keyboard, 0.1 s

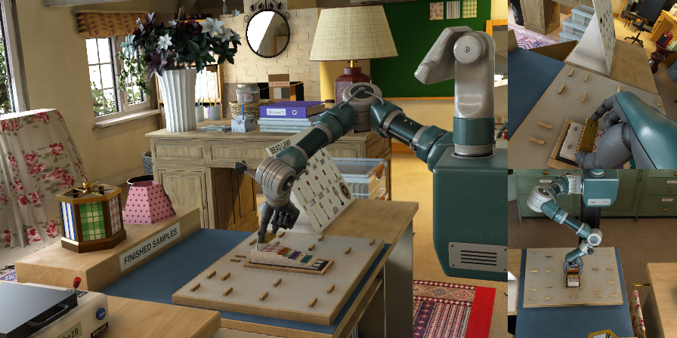R 7 499 1506, -32 94 14, 49 3 87, 35, tips 15 12 125, 15 79 125, 7 45 63, -10 42 56, -22 42 51. Camera 597, -1 21 98, 100 6 0

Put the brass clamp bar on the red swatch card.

> a3 f1 w1 x15
